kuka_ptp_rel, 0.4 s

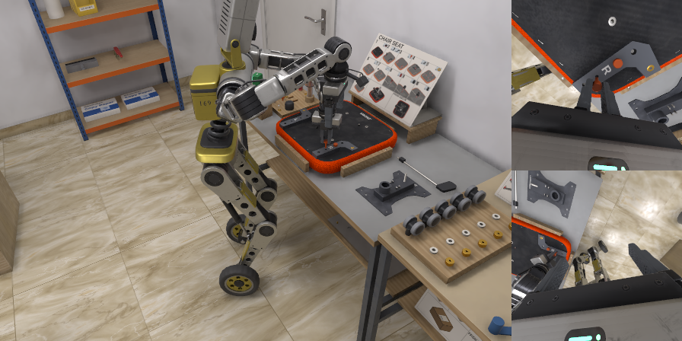R joints 153 57 -128 89 -59 108 -132, 392 -361 439, 0 0 -100, -38 -93 0, 110. L joints 79 3 -87 86 79 -92 -27, 402 -65 136, 0 0 -100, 95 -32 0, 17. Torso joints 393. Base. Camera 245 -1496 1127, -8 78 -62, 100 4 -7

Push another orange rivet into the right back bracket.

L: PTP_REL {A1 -1.40, A2 -0.42, A3 -1.21, A4 -1.09, A5 -1.21, A6 1.02, A7 -0.91}
L: GRIP(0.3)
